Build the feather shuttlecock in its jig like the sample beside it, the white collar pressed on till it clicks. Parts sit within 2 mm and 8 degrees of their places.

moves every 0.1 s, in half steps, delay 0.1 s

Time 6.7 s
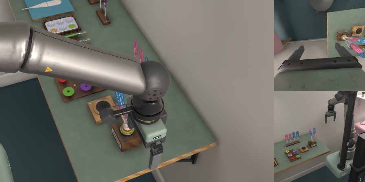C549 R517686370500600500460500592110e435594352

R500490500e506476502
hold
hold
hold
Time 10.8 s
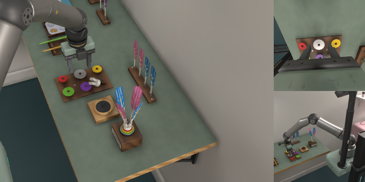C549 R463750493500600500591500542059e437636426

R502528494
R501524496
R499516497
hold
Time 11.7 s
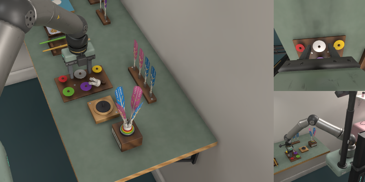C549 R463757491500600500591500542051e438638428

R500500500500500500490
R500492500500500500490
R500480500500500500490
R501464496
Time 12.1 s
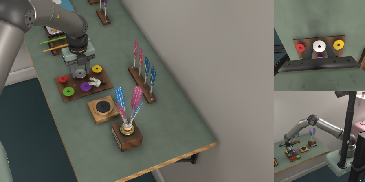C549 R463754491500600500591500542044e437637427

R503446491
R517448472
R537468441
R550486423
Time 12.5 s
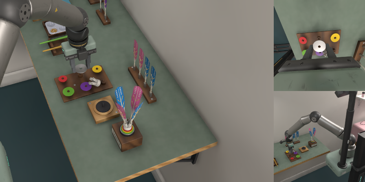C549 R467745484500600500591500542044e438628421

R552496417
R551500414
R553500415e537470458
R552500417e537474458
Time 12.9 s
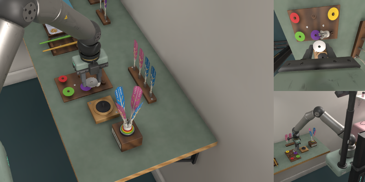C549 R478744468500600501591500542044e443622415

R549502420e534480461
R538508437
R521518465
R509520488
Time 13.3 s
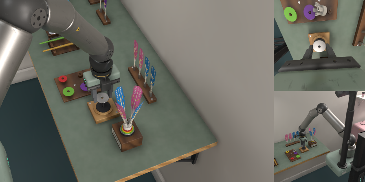C549 R487746452500600501591500542044e452618406

R503510497
hold
hold
hold
R498506499
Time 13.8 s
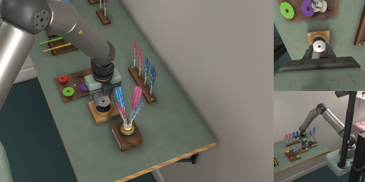C549 R488748452500600500591500542044e453619407

R497512501
R497520501
R500524500
R500522500
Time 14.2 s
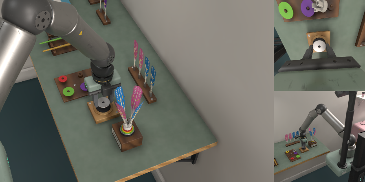C549 R487751452500600500591500542044e453621408

R500518500
R500510500
R500504500
hold
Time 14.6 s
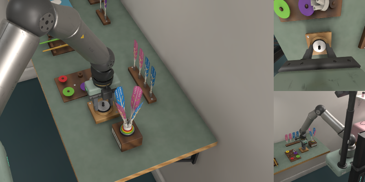C549 R488754452500600500591500542044e454623409

hold
R500500500500500500511
hold
hold
hold
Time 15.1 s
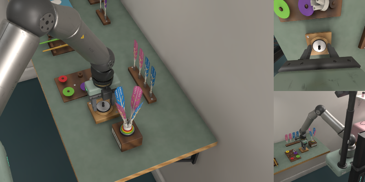C549 R488754452500600500591500542055e454623410

R500496500
R500486500
R497472501
R482458508
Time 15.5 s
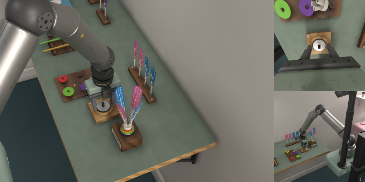C549 R487752452500600500591500542055e454622409

R463452518
R441468532
R423490542
R413500544
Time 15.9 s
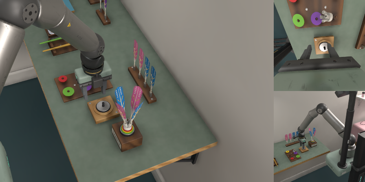C549 R478744457500600500591500542055e447616408

R415502545
R420510543
R428522537
R456540522
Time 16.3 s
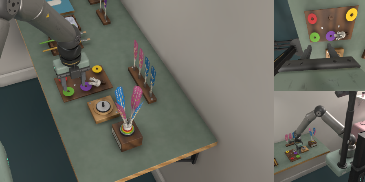C549 R457747467500600500591500542055e433618415

R481552510500500500500e503532527
R497546503e509528521
R500530500e508518514
R500514500e504508506
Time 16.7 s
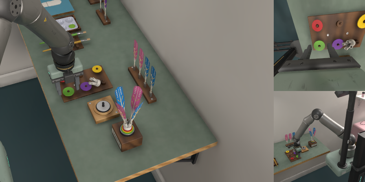C549 R455756469500600500591500542055e434624420

Re502502501
hold
hold
R500500500500500500460
R500500500500500500460
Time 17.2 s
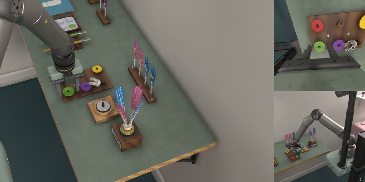C549 R455757469500600500591500542047e434624420

R500500500500500500460
R500500500500500500490
R500492500500500500490
R500480500500500500490
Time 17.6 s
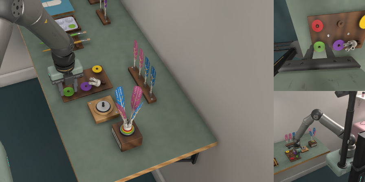C549 R455756469500600500591500542039e434624420

R505464498
R511446493
R532448482
R564470466
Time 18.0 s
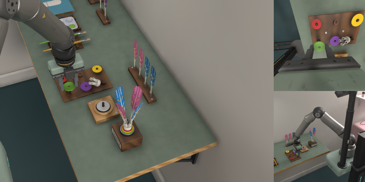C549 R458746467500600500591500542039e434618414

R584488457
R590496452
R588500454
R584502457
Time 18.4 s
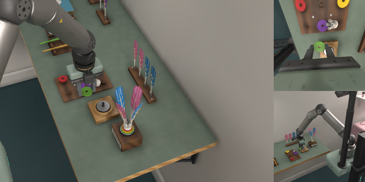C549 R475744458500600500591500542039e442616410

R566508465
R539518480
R515520493
hold
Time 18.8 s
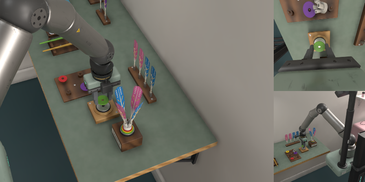C549 R487747452500600500591500542039e451618407

R500502500
hold
hold
R500506500
R500512500
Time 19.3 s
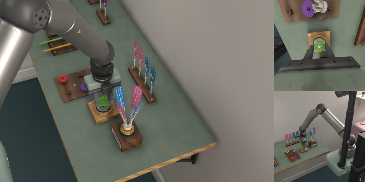C549 R487748452500600500591500542039e452619407

R500518500
R500520500
R500520500
R500516500
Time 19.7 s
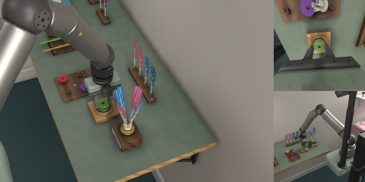C549 R487751452500600500591500542039e453621409

R501510498
hold
R500500500
hold
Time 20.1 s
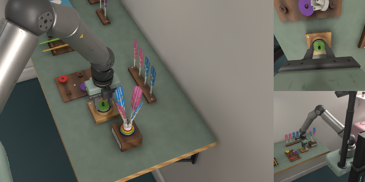C549 R488754452500600500591500542039e453622410

R500500500500500500511
hold
hold
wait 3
R500496500
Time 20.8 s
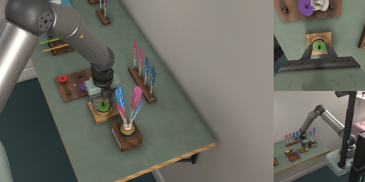C549 R488754452500600500591500542050e453622410

R500482500e497488490
R498468506e492482486
R494460532e484488498
R487458563e478500513
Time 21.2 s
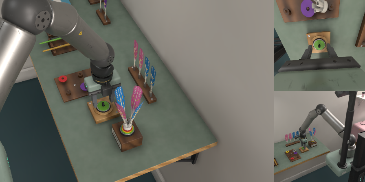C549 R487749453500600500591500542050e453620408

R482474589e477520532
R481494604e483540547
R480502610e486552550
R479502608e486558550
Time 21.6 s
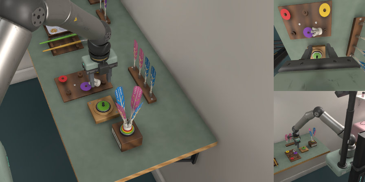C549 R483744477500600500591500542050e447627417

R480504606e486564548
R482510600e490570545
R488536568e497568537
R493556536e502558529
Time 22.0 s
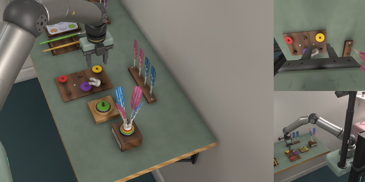C549 R479748497500600499591500542050e445642427

R499552515e504542518
R500536504e504524508
R500518500e503510503
Re502500501
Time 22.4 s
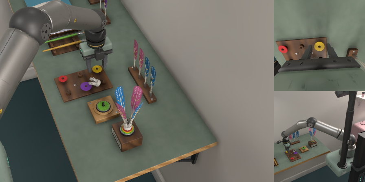C549 R478756499500600500591500542050e446649430

R501500498
hold
R500500500500500500460
R500500500500500500460
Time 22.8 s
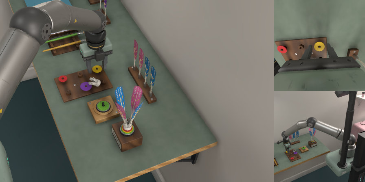C549 R478757498500600500591500542049e446649430

R500500500500500500460
R500500500500500500490
R500498500500500500490
R500486500500500500490
R500472500
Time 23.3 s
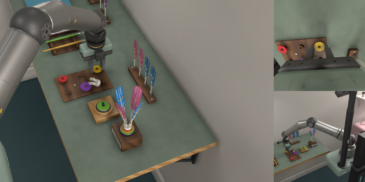C549 R478756498500600500591500542034e446648429

R501454492
R504444478
R511456448
R515480418
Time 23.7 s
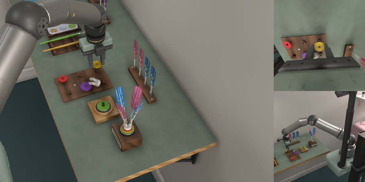C549 R479747496500600500591500542034e445641427

R518494404
R517498402
R517500402
R519500403
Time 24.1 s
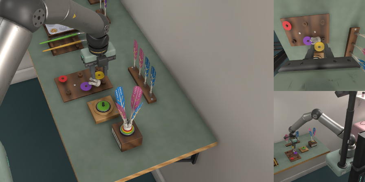C549 R483744477500600500591500542034e447627417

R518500404
R516504412
R511514442e515488476
R506522472e514504492
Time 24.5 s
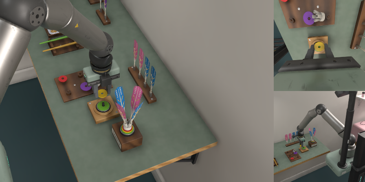C549 R487745456500600500591500542034e450618408

R501516492e506506500
Re502500501
hold
hold
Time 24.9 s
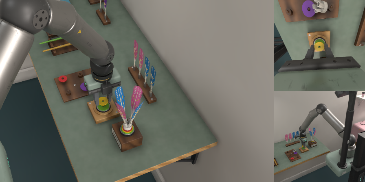C549 R487748452500600500591500542034e452619407

R500510500
R501518498
R502524501
R500524500
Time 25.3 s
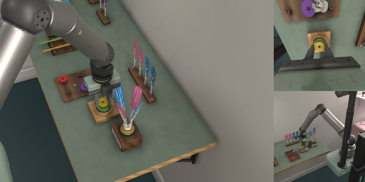C549 R487750452500600500591500542034e453620408

R500514500
hold
R500500500
hold
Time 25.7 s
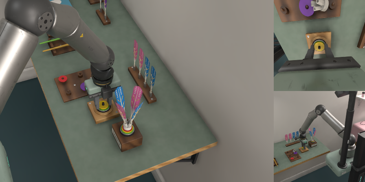C549 R487753452500600500591500542034e454622409

R500500500500500500511
hold
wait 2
R500498500
R500486500
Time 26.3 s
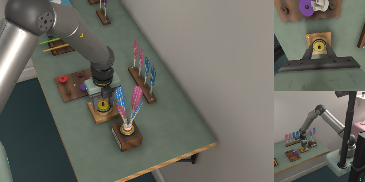C549 R487753452500600500591500542045e454622409

R495472502
R479462518
R460460534
R439476550
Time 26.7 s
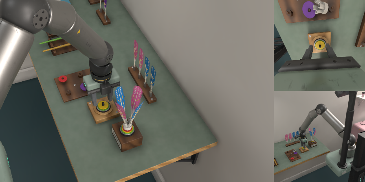C549 R484746455500600500591500542045e448618408

R427492558
R423502563
R425502564
R423500563
